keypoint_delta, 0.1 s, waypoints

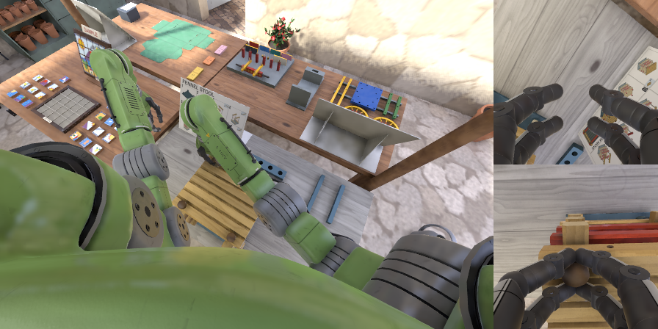R -117 600 316, 0 100 0, 86 0 -52, 0, tips 19 -6 147, 18 6 147, -18 5 147, -18 -7 147. L -370 574 461, 0 100 0, -2 0 100, 24, tips 19 20 147, 18 -20 147, -18 -20 146, -18 21 147. Base. Camera 906, 0 90 44, 100 0 0

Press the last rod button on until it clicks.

R500497500500500500500500500t500507497i500489495m500490496r500509496 L500500499501499505500499496t500500500i500500500m500500500r500500500 B500500500
